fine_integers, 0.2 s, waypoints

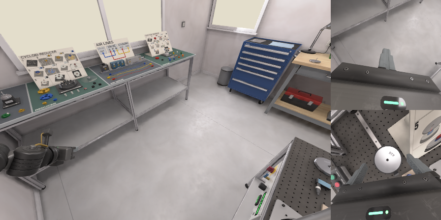R -9 -842 924, -48 -8 -88, -16 99 0, 110. L 557 329 942, 65 -16 -74, -24 -97 0, 0. Base. Camera 133 -18 1478, 74 -16 -65, -21 -98 0
-888,-84238,92366,2096,-26307,545,11000,55742,32878,94222,28366,-3443,10925,0,0,0,0

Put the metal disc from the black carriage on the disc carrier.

-1506,-84341,90944,1752,-26328,454,11000,55724,32913,94220,28367,-3439,10929,0,-1,-1,0
